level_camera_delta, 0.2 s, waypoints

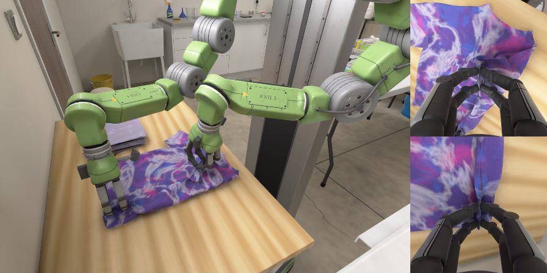R -230 487 383, 13 96 -23, 47 -27 -84, 0, tips 19 -6 147, 18 9 148, -18 9 148, -18 -6 148. L -9 457 529, -14 97 19, 79 23 -57, 0, tips 18 9 144, 18 -7 143, -18 -5 143, -18 9 145. Base. Camera 518, 1 57 82, 100 -1 0

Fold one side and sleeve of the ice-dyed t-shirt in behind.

R498501501t500530481i500457469m500457470r500541470 L496509509498494502500t500477487i500529481m500529481r500467478 B500500500
